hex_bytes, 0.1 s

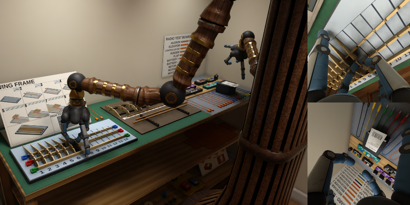R 609 475 1873, -1 76 65, -94 22 -27, 37, tips 0 -29 163, 146 0 157, 0 28 163, -146 0 158. L -333 672 1052, -8 100 -5, 75 10 66, 7, tips 0 13 178, 123 0 175, 0 -14 178, -120 0 175. Base. Camera 1483, 2 40 92, 100 -5 0

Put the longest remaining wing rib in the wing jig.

800800800800800800CF38008008008008008008008008008008008008018037E9800800800F428008008008228007E98008008007868007B1800800800
